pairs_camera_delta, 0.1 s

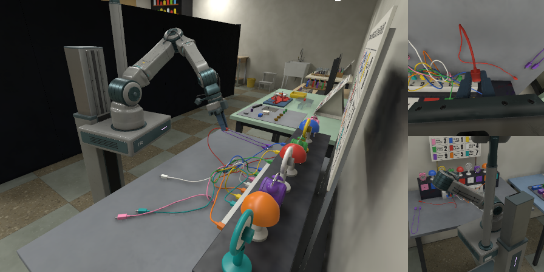R 91 -41 937, 34 92 21, 43 -35 83, 17. Camera 526, 4 -91 -42

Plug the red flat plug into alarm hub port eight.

position x=-46 y=+15 z=-47 rotation rx=-0.7 ry=+6.2 rz=+3.3 grip=-17
